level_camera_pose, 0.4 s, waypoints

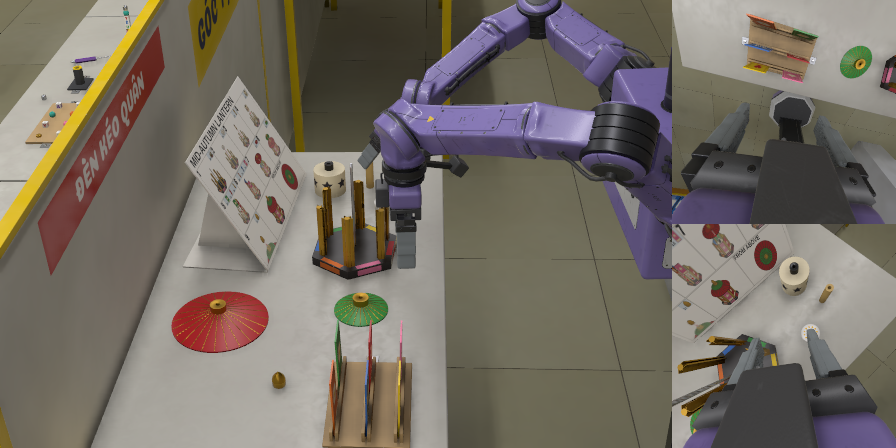R 36 1062 1938, -44 81 39, 67 0 74, 63. L 69 912 1362, 0 100 0, 2 0 100, 94. Base. Camera 1239, -3 54 84, 100 5 0
R509766735456581539567500574063 L517728590500600500502500600094 B500500500

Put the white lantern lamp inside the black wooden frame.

R512784747458581541569500572070 L517728591
